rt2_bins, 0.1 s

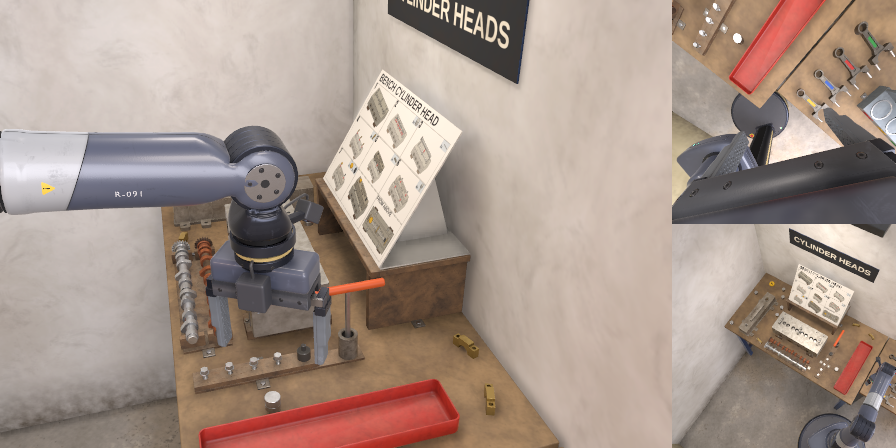R 284 -340 315, 0 0 -100, 0 -100 0, 110. Base. Camera -238 -575 793, 83 25 -49, 28 -96 -1

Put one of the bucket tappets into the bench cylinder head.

0 128 128 128 128 128 128 0 131 133 126
